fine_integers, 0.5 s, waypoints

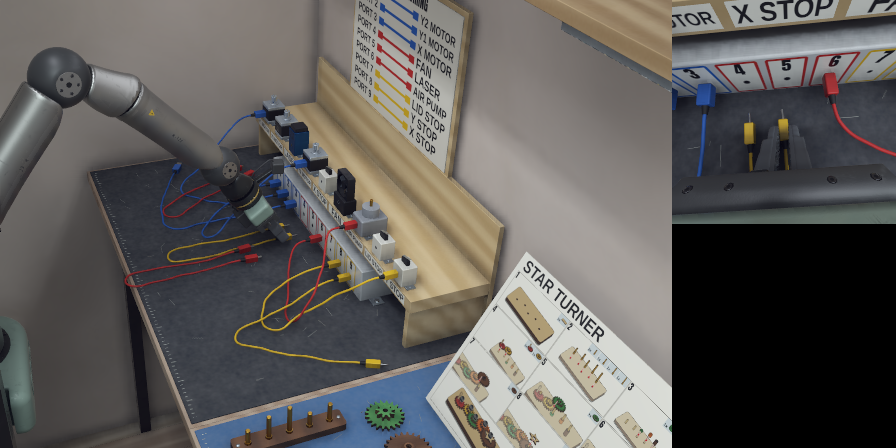R 203 -629 18, 5 -57 -82, -100 -8 0, 11. Camera -1267 -195 1025, 79 -30 -54, -33 -94 4
20254,-62867,1811,19608,-18026,6117,1065

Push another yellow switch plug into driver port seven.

20247,-62868,7811,19675,-18011,6156,0
